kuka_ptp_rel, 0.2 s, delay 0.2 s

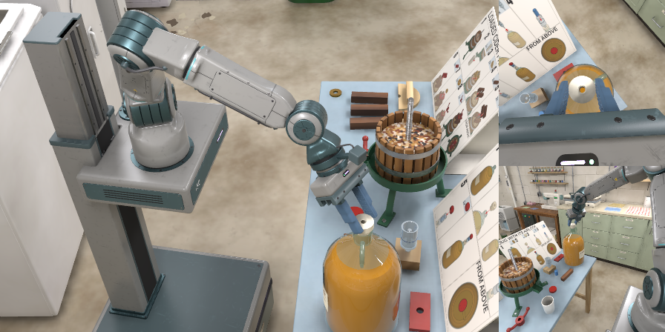R joints 68 34 54 97 130 -34 33, 615 -305 314, 51 -24 -83, -42 -91 0, 40. Torso joints 510. Camera 724 -1228 1296, -25 70 -66, 96 25 -9

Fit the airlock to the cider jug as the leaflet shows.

PTP_REL {A1 -0.88, A2 1.13, A3 -0.97, A4 -0.23, A5 -0.77, A6 0.25, A7 0.46}
GRIP(0.0)
